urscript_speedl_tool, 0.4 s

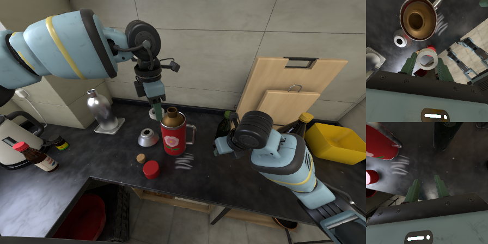R 153 411 270, -8 94 32, 97 1 22, 38. L -91 262 331, 0 100 1, 42 1 -91, 50. Base. Head 3 43. Camera 568, 0 68 73, 100 0 0

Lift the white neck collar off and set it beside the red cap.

speedl(in_tool([0.000, 0.000, 0.000, 0.00, 0.00, 0.00]), a=5) # right
rq_move(166) # right
speedl(in_tool([-0.030, 0.084, 0.171, 0.00, 0.00, 0.00]), a=5) # left
rq_move(161) # left
set_base([0.000, 0.000, 0.000])
set_head([0.00, 0.00])
